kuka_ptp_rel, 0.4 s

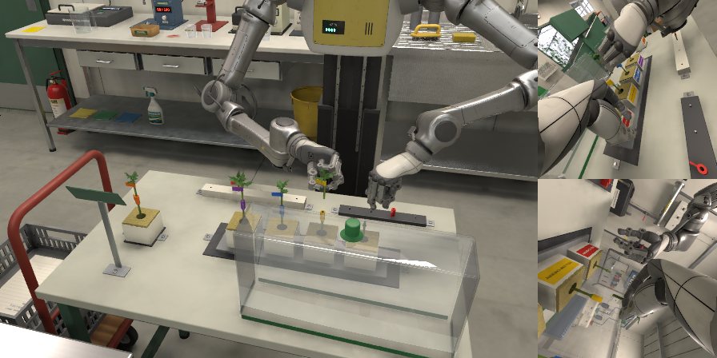R joints 20 27 -53 94 -59 -7 12, 616 19 184, 97 17 -18, -16 98 8, 0, tips 19 44 122, 19 58 123, 7 49 69, -11 47 61. L joints 39 59 -73 117 38 -33 22, 547 152 113, 8 -7 -99, -54 83 -10, 7, tips 16 -34 135, 17 -67 136, 7 -47 80, -11 -43 71. Torso joints 858. Base. Camera 1500 142 776, -81 -24 -54, -27 96 -3

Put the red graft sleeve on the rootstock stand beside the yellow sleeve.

R: PTP_REL {A1 0.79, A2 -3.04, A3 3.30, A4 -5.04, A5 0.22, A6 4.07, A7 -1.25}
L: PTP_REL {A1 -3.93, A2 1.07, A3 -0.21, A4 -3.46, A5 -0.26, A6 5.33, A7 -1.89}
L: GRIP(7.2)
